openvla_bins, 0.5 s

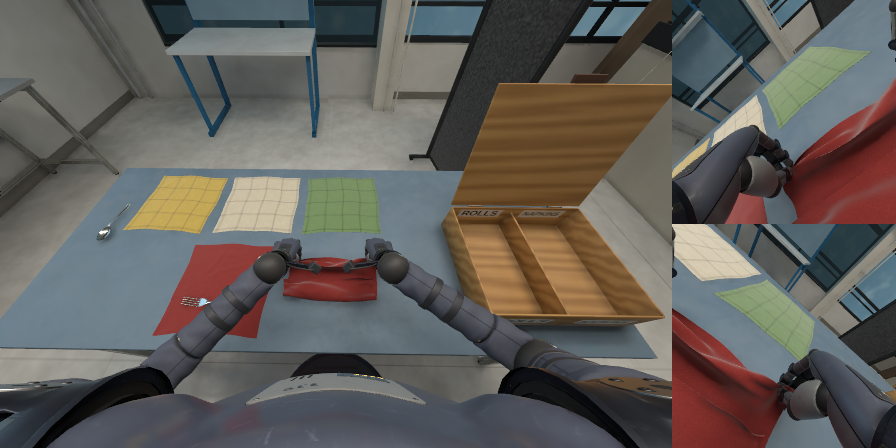R 111 120 735, -1 54 84, -5 -84 54, 0, tips 15 50 120, 20 59 126, 2 54 125, -13 50 122, -28 52 109. L -130 120 737, 0 54 84, -7 84 -53, 0, tips 16 -45 122, 21 -57 126, 4 -54 124, -12 -51 122, -28 -53 109. Base. Head 0 54. Camera 715, 0 -58 -81

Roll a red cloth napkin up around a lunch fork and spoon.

128 129 122 132 127 127 0 127 126 130 128 128 128 128 128 129 128 128 128 128 128 128 127 129 121 131 129 129 0 128 128 128 128 128 128 128 128 128 128 128 128 128 128 128 128 128 128 128 128
